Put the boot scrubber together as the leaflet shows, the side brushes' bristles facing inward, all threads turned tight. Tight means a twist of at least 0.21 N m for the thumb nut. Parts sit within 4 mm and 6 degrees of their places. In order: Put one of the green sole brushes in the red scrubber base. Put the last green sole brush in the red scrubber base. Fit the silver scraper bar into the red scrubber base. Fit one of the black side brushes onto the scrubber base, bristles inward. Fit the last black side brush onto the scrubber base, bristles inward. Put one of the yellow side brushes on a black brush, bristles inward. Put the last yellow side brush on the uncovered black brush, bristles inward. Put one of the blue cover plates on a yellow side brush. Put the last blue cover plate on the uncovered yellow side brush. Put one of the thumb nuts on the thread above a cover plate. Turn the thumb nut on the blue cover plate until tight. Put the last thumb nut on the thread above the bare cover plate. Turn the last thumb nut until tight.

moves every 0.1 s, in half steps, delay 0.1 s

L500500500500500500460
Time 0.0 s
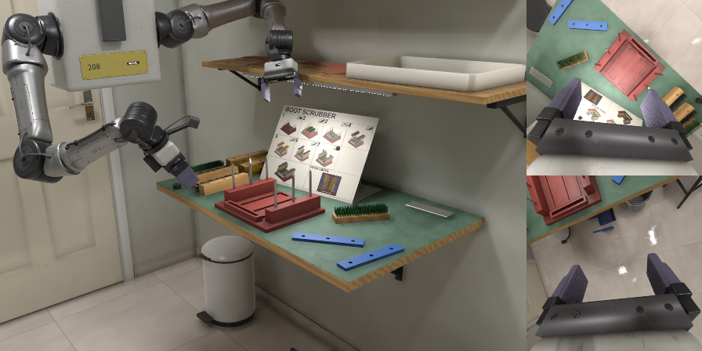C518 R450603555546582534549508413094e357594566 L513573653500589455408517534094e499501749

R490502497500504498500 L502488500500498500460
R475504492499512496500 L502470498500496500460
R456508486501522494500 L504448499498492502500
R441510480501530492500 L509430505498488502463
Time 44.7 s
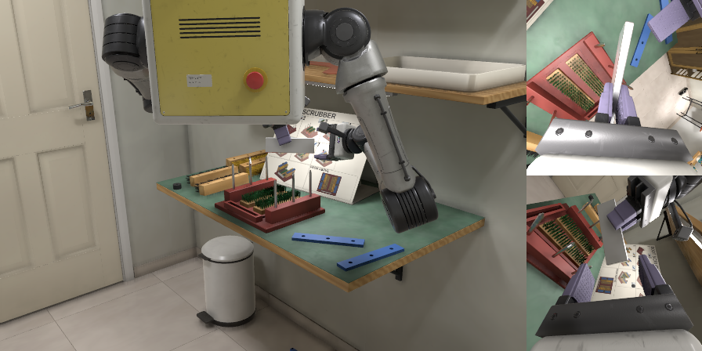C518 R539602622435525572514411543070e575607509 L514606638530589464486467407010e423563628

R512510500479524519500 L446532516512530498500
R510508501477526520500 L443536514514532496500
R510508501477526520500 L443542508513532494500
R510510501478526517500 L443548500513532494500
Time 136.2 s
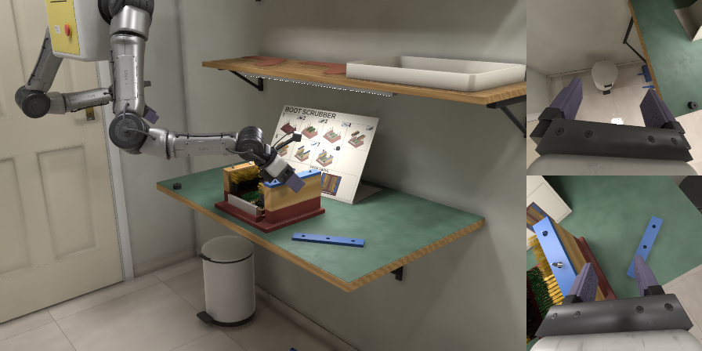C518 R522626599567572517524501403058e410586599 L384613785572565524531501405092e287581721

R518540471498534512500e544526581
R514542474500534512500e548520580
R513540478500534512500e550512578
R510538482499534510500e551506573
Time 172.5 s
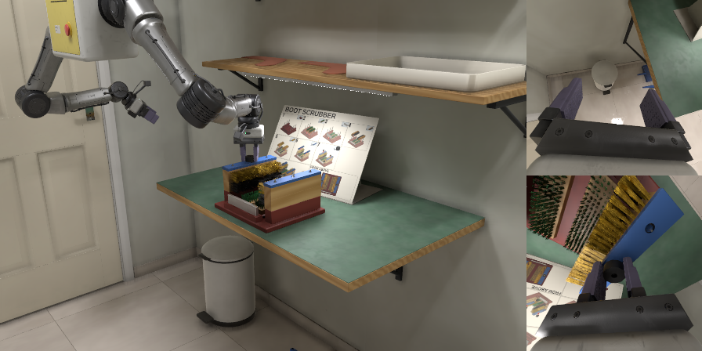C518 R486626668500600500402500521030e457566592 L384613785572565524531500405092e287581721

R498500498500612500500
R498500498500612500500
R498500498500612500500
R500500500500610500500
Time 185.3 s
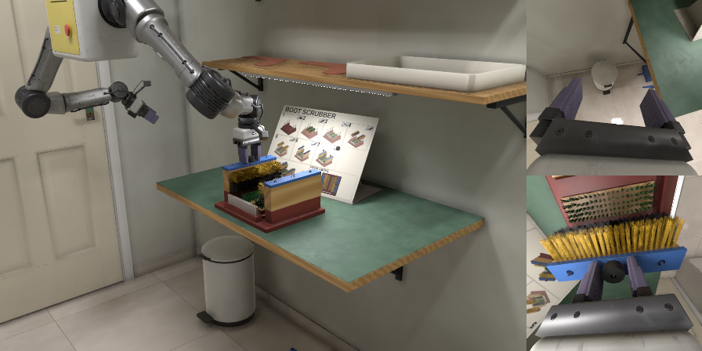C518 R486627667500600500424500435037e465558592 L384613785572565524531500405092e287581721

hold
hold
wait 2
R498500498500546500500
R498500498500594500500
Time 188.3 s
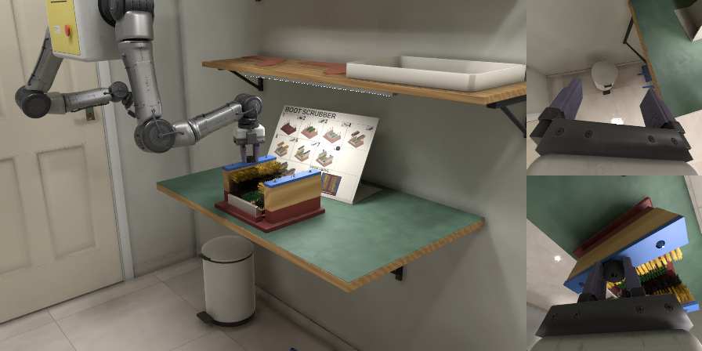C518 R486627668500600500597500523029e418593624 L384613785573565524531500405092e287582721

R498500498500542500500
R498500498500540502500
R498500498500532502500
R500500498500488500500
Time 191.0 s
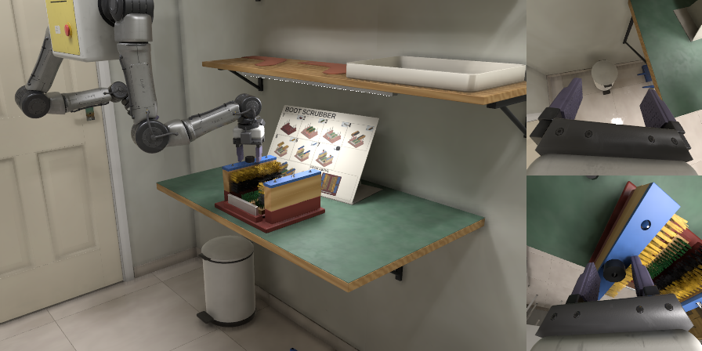C518 R485627667500600500598500479050e412595634 L384613785572565524531500405092e287581721

R502500498500418500500
R500500500500410500500
R500500500500410500500e543482431
R500500500500410500500
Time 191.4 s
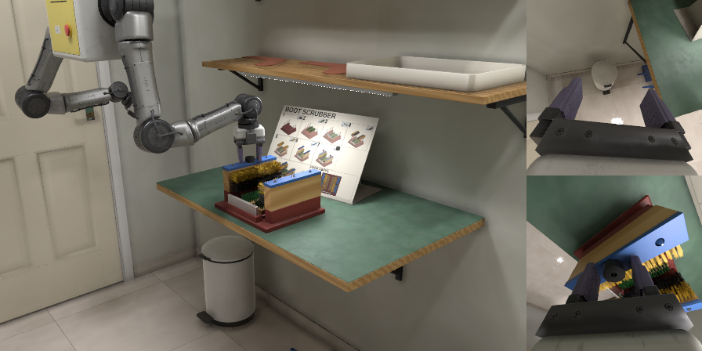C518 R486627668500600500595500530050e418593623 L384613785573565524531500405092e287581721

R500500498500408500500
R500500500500408500500
R500500500500408500500
R500498500500410502500
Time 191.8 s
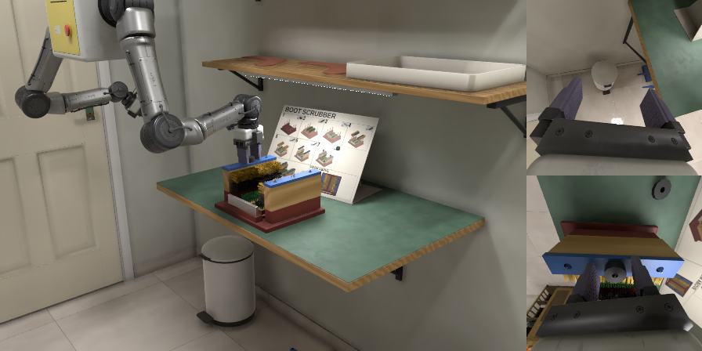C518 R485627667501600500555500583050e428588610 L384613785572565524531500405092e287581721

R500498500502430502500
R500500500502466500500
R498502502500490500500
hold
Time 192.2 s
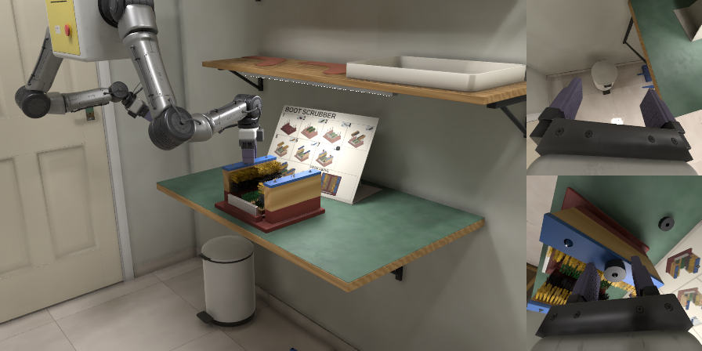C518 R486627667501600501510499600050e435583603 L384613785573565524531500405092e287581721

R502500500
R498488502
R493468509
R478460529500502500504
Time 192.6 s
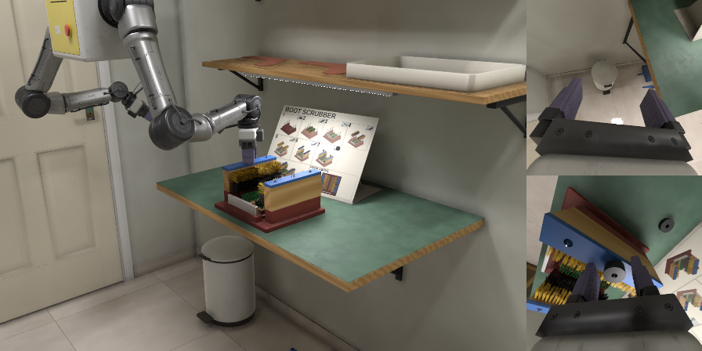C518 R485626668500600500509500600050e435583603 L384613785572565524531500405092e287581721

R456470559
R453496582
R473528591
R504554584
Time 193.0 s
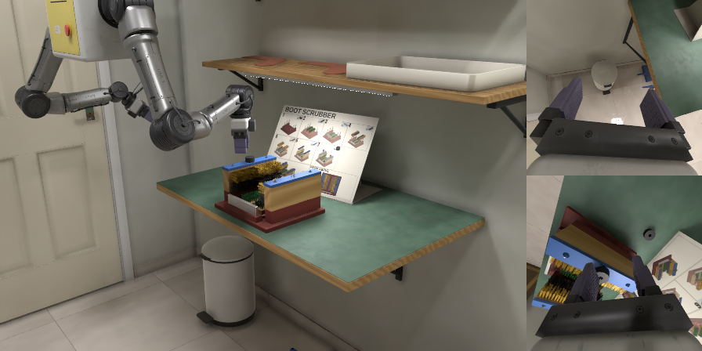C518 R478621678500600500510500600054e434586610 L383613785572565524531500405092e287582721

R529572573
R547580558e529502562
R553580547
R550566535
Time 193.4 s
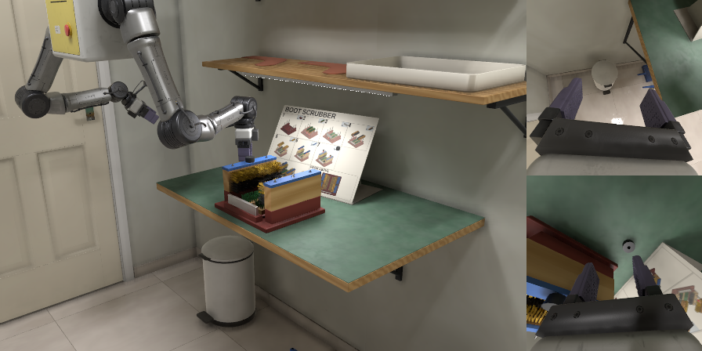C518 R481633693500600500510500600054e438589626 L384613785572565524531501405092e287582721

R536550525
R522532515
hold
hold
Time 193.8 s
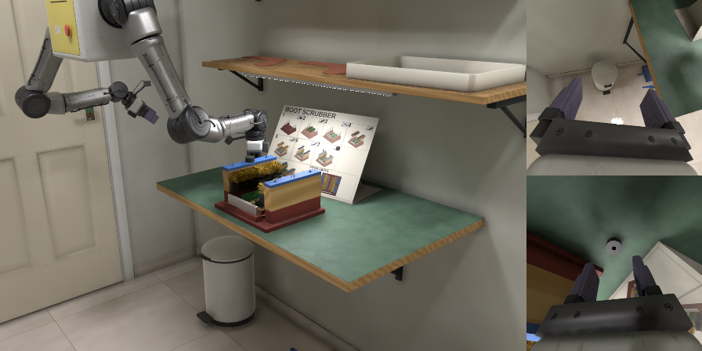C518 R490645700500600500510500600054e442588635 L384613785572565524531501405092e287582721

hold
R498520500
R494542501
R490558501
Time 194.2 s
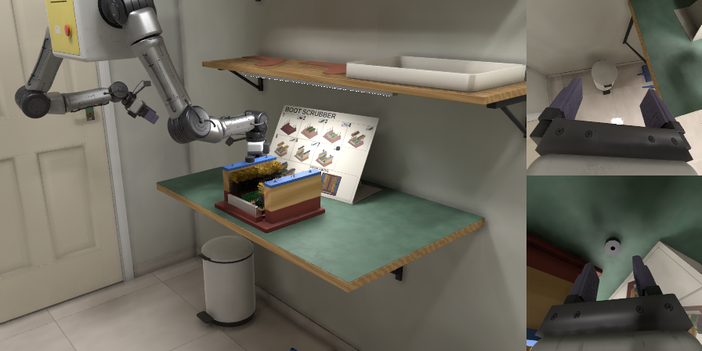C518 R490648701500600500510500600054e442588636 L384613785573565524531500405092e287582721

R488560502
R492550501
R494534501
R498516500
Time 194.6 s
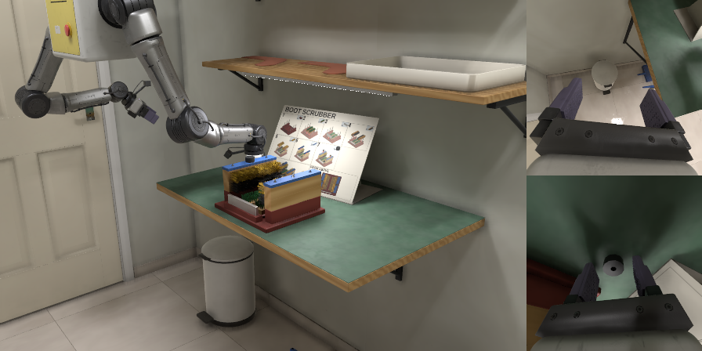C518 R488659701500600500510500600054e440589639 L384613785572565524531500405092e287582721

hold
hold
R500500500500500500466
hold
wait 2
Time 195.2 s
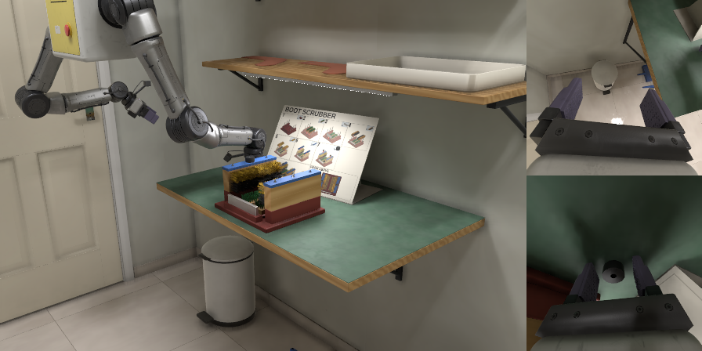C518 R488662701500600500510500600054e440589640 L384613785572565524531500405092e287582721

hold
hold
hold
hold
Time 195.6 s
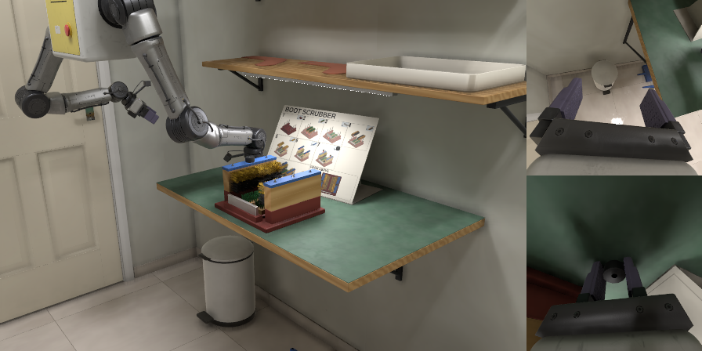C518 R488662701500600500510500600031e440589640 L384613785572565524531500405092e287582721

R500496500
R500476500
R500450498
R502422500
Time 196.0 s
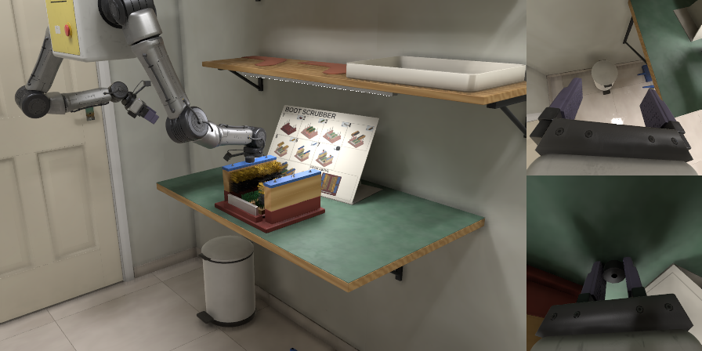C518 R488660701500600500510500600030e440589639 L384613785572565524531500405092e287582721

R500402500
R500390500e514494474
R501388496
R511392478
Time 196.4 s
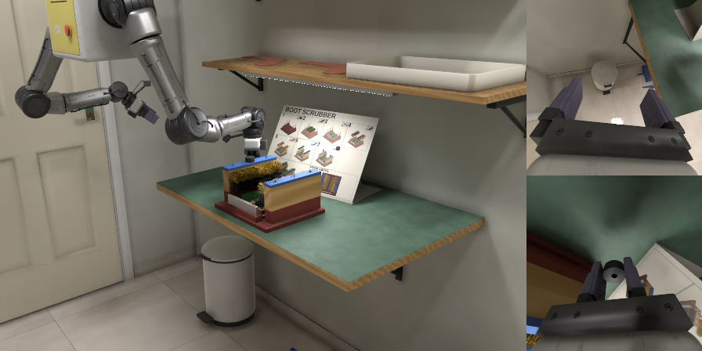C518 R488640701500600500510500600030e441589634 L384613785572565524531500405092e287582722

R520404455
R530432427
R537460406
R541482395
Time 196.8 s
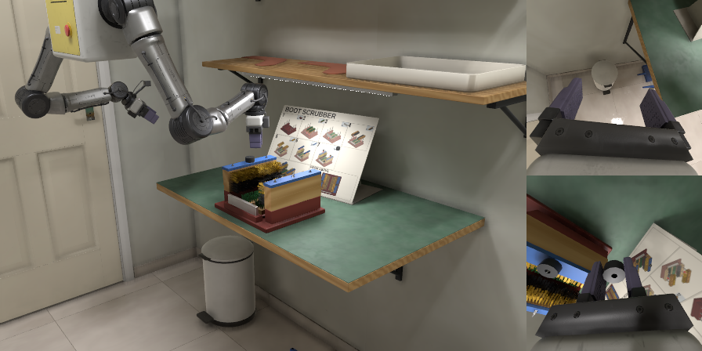C518 R492621692500600500510500600030e445586625 L384613785573565524531500405092e287582722

R543494393
R543498393
R543500393
R543502393
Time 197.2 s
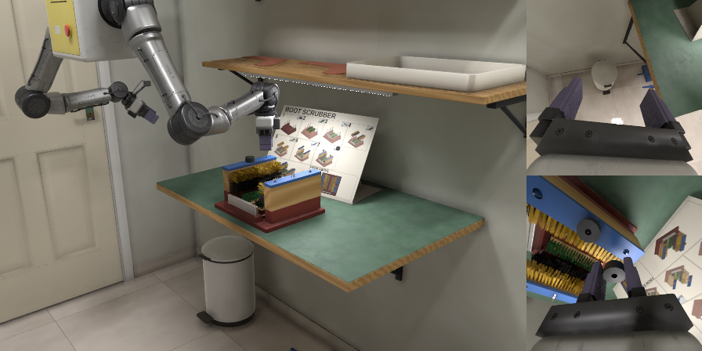C518 R501618670500600500510500600030e446581609 L384613785573565524531500405092e287582722

R543504393
R543506393
R543506395
R542508399
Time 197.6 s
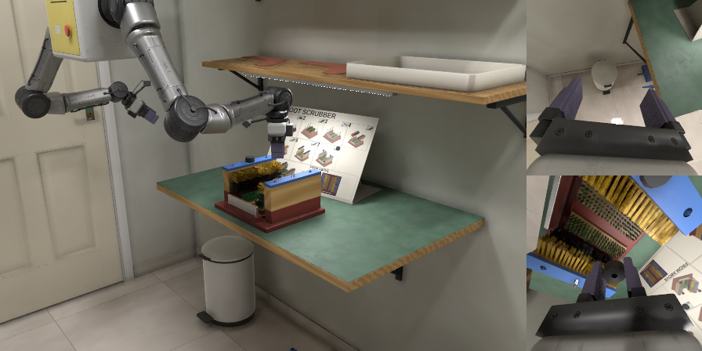C518 R510619647500600500510500600030e447575595 L384613785573565524531500405092e287582722

R537510408
R530508427
R521506449
R510502474
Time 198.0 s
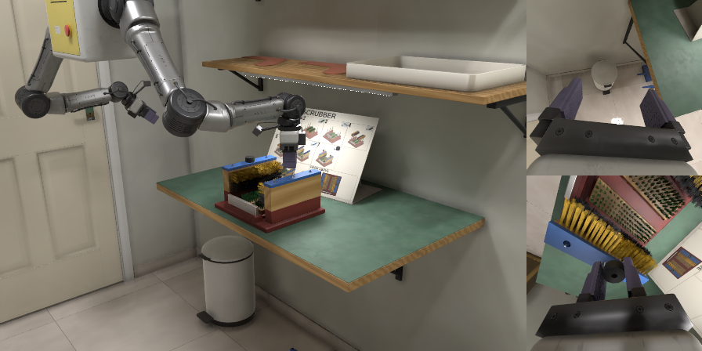C518 R518621628500600500510500600030e447569587 L384613785573565524531500405092e287582722

hold
R500500500
hold
hold
R500504500
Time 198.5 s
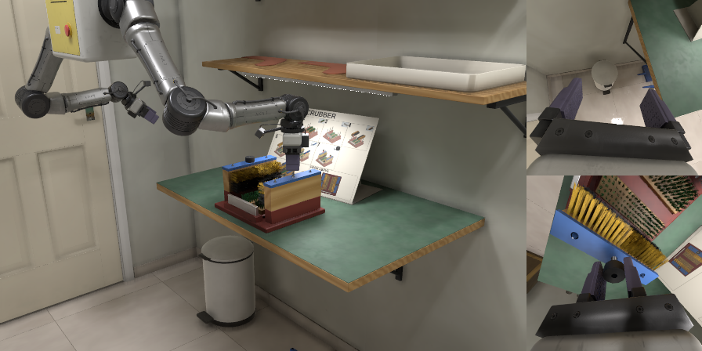C518 R520621624500600500510500600030e447568586 L384613785572565524531500405092e287582721

R498510500
R498512500
R500512500
R500512500
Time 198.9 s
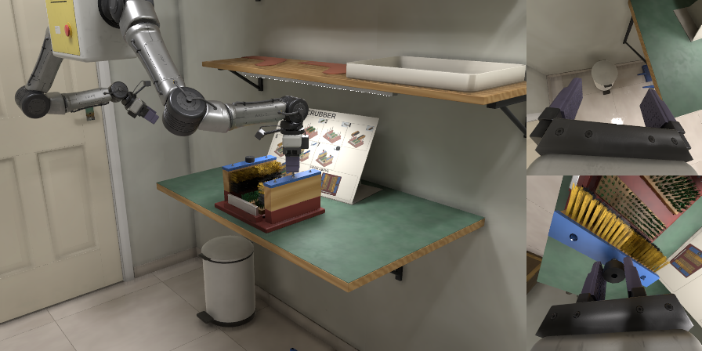C518 R519623624500600500510500600030e447569587 L384613785572565524531500405092e287582721

R500512500
R500510500
R500510502
R500510502
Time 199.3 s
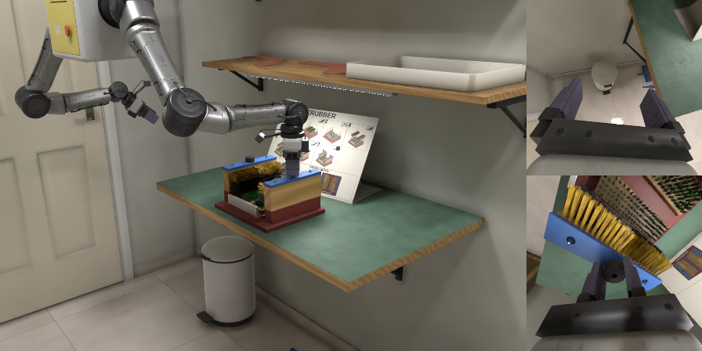C518 R519625624500600500510500600030e447569588 L384613785572565524531500405092e287582721

R500512500
hold
R500500502
hold
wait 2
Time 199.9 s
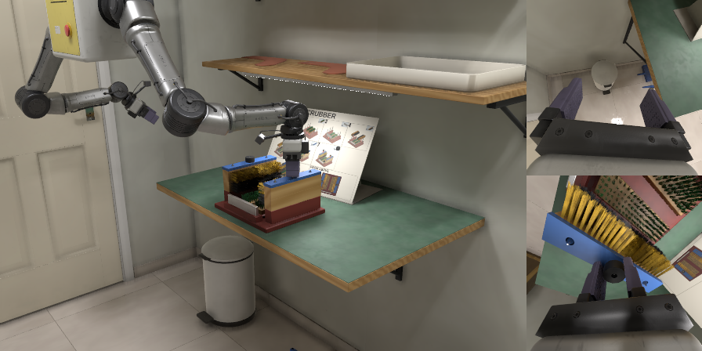C518 R519626624500600500510500600030e447570588 L384613785572565524531500405092e287582721

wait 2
R500500502502544500500
R500500502502588500500
R500500502500608500500
R500500502500610500500
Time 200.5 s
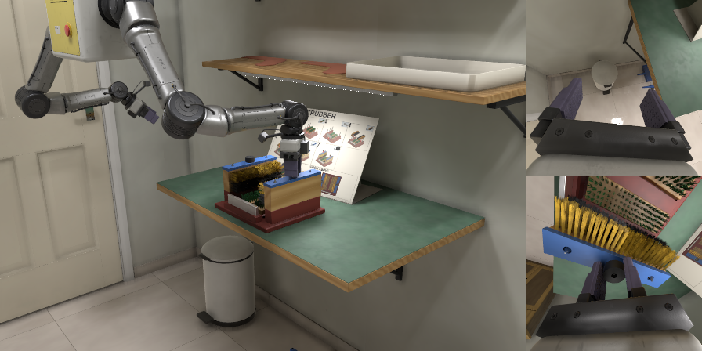C518 R520626624500600500539500592030e445573591 L384613785572565524531500405092e287582721

R500500500500610500500
R500500500500610500500
R500500500500610500500
R500500500500610500500
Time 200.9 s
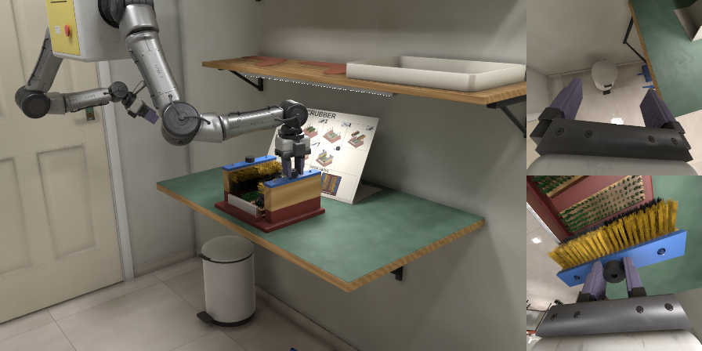C518 R520626624500600500593500536030e441581602 L384613785572565524531500405092e287582721

R500500500500610500500
R500500500500610500500
R498500500500610500500e493520564
R498500500500610500500
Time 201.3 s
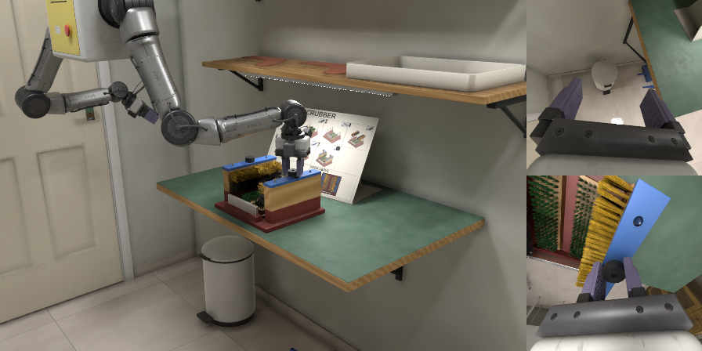C518 R520626624500600500591500459030e439587616 L384613785572565524531500405092e287582721

R498500500500610500500
R498500500500604500510
R498500500500566500500
R498500500500526500500
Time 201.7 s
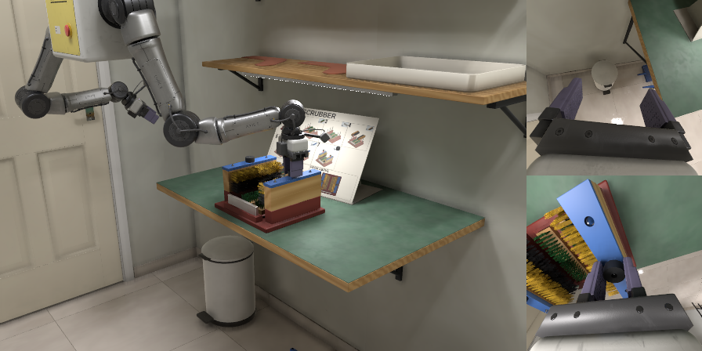C518 R520626624500600500544500410030e439589630 L384613785572565524531500405092e287582721

hold
R500500500500492500500
R502500500500454500500
R500500500500416500500
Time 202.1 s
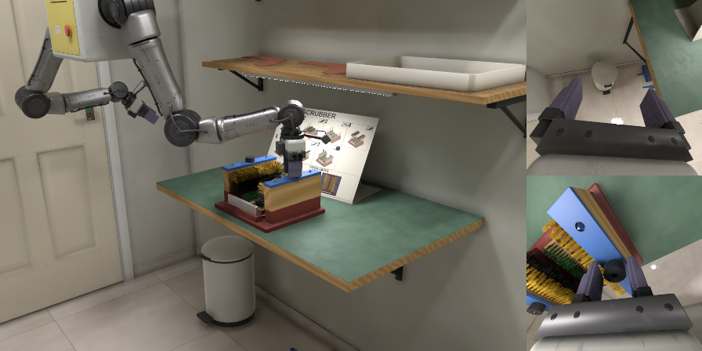C518 R519626625500600500527500404040e439590632 L384613785572565524531500405092e287582721

R500500498500396500500
R500498498500392500500
R500500500500392500500
R500500500500392500500
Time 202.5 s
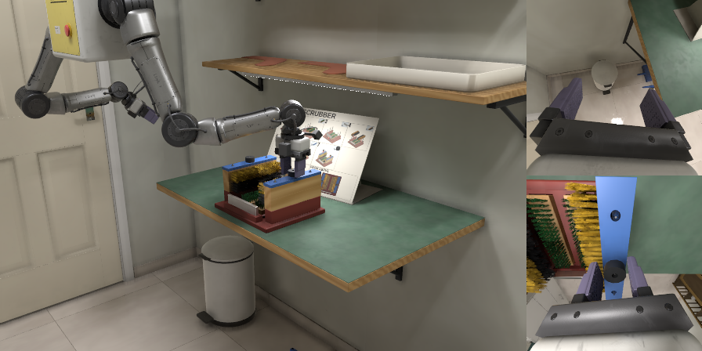C518 R520626625500600499576499435040e438588620 L384613785572565524531500405092e287582721

R500500500502394500500e508474430
R500500500502392500500
R500500498500392500500
R500500500500392500500
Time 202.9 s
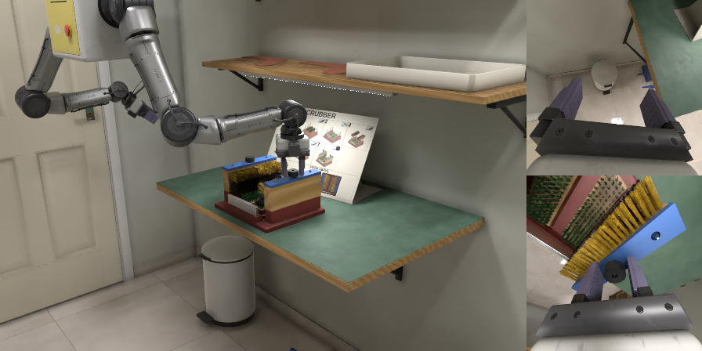C518 R519626624501600500598499519040e440583606 L384613785573565524531500405092e287582722

R500498500500394500500
R500498500500392502500
R500500500500392502500
R502500500502392500500
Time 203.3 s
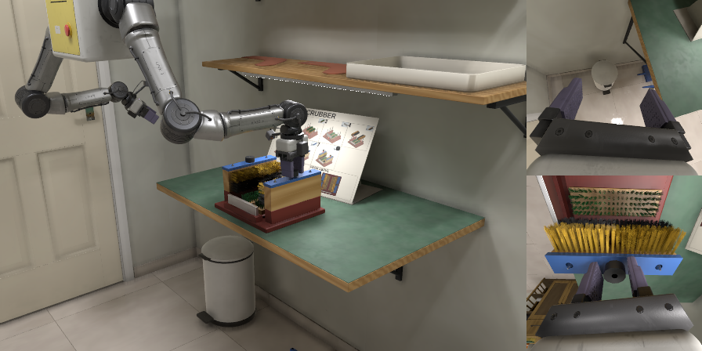C518 R519626625500600500556500583040e443576595 L384613785572565524531500405092e287582721

R500500500502392500500
R500500500500392500500
R500500500500392500500
R500500500500394500500
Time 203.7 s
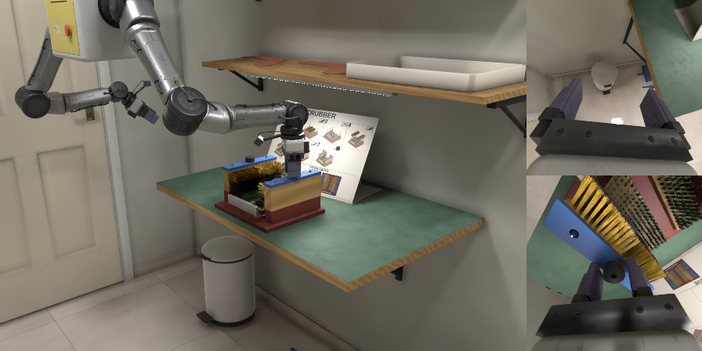C518 R519626625500600500480500598040e448567586 L384613785572565524531500405092e287582721

R500500500500394500500
R500498500500392500500
R500498500500392500500
R500500500500392500500
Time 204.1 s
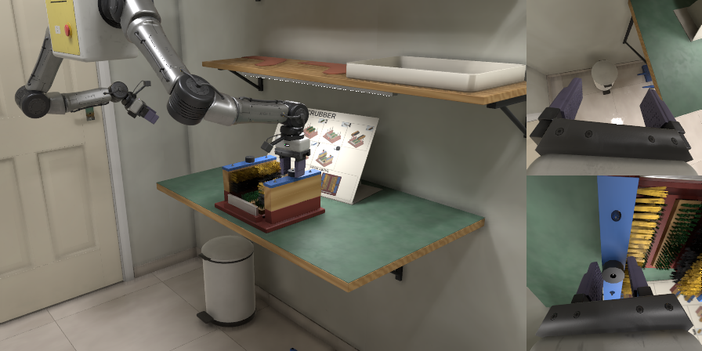C518 R519626625500600500416500554040e454559581 L384613785572565524531500405092e287582721

R500500500500392502500
R500500500500400502500
R502498500500436500500
R500500500500476500500
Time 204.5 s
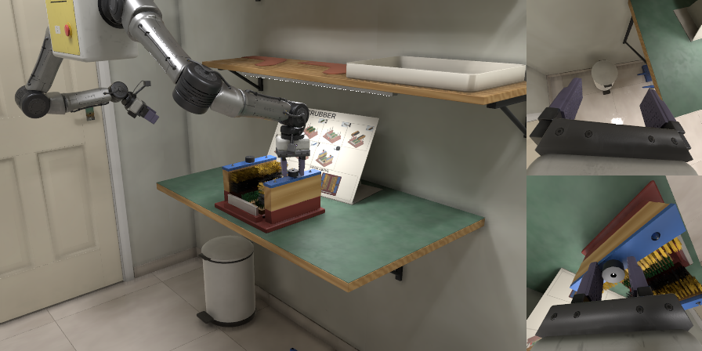C518 R519626625499600500402499480040e459552578 L384613785572565524531500405092e287582721

hold
R500500500502500500480
hold
R500500500
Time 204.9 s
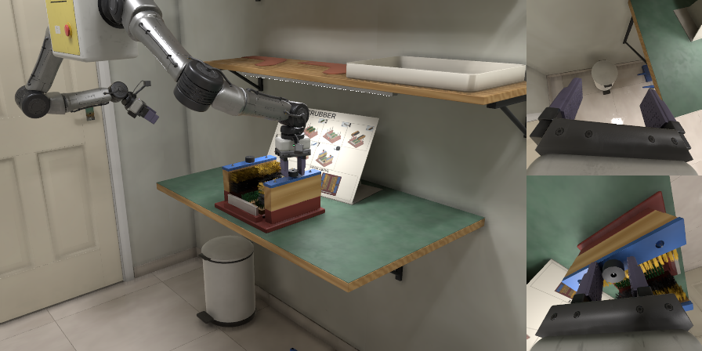C518 R519626625499600500405500470040e459551578 L384613785572565524531500405092e287582721

hold
hold
hold
R498500500500508500500
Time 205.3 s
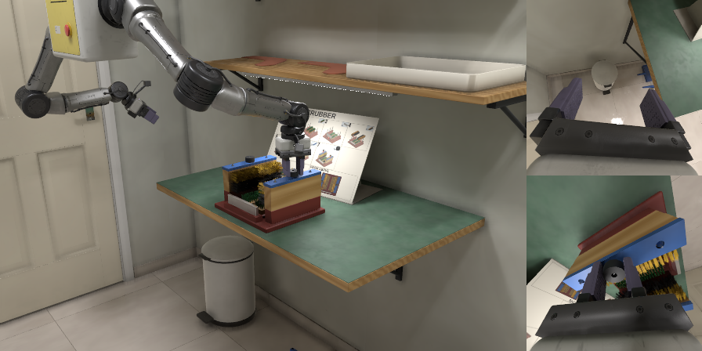C518 R520626624500600500405500470030e459551578 L384613785572565524531500405092e287582721

R498500500500544500500
R498500500500584500500e481528509
R498500500500604500500
R498500502500610500500
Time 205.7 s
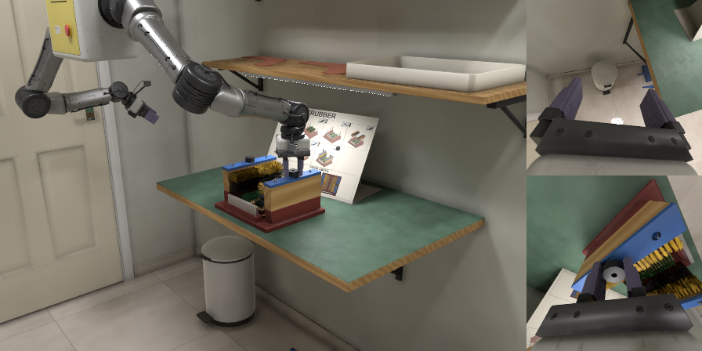C518 R520626624500600500400500500030e457553579 L384613785573565524531500405092e287582721

R498500502500610500500
R498500502500610500500
R498500500500610500500
R498500500500610500500
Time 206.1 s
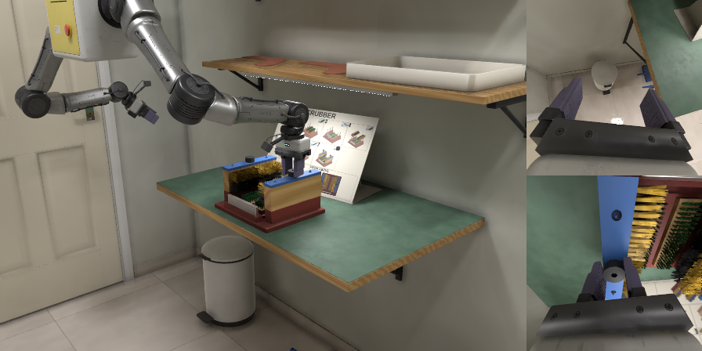C518 R520626624500600500430500571030e452561582 L384613785573565524531500405092e287581721

R498500502502610500500
R498500502502610500500
R498500502502610500500
R500500502500610502500
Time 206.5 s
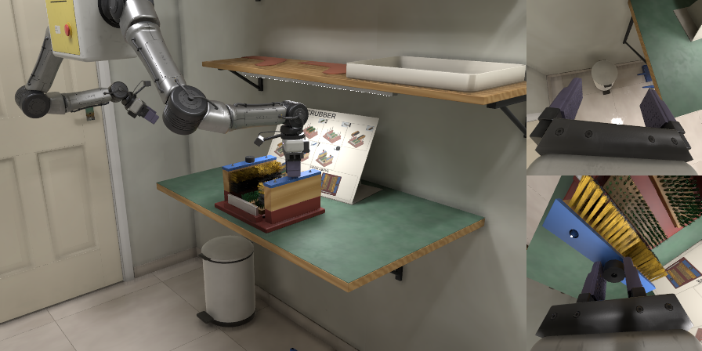C518 R520626624501600500502500600030e447569587 L384613785572565524531500405092e287581721

R500500502500610502500
R502500500502608500500
R500500500502610500500
R500500500500610500500
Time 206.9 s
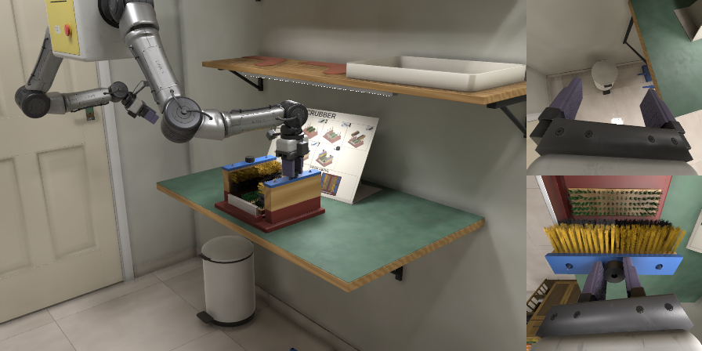C518 R519626625500600500572500569029e443577596 L384613785572565524531500405092e287581721

R500500500500608500500
R500500500500608500500
R500500500500610500500
R500500498500610500500
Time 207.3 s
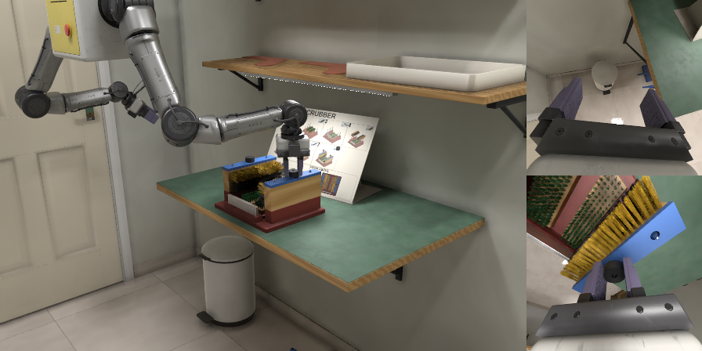C518 R520626625500600500600500497029e440584609 L384613785572565524531500405092e287581721

R498500498500608500500
R498500498500608500500
R498500500500608500500
R498500500500602500511
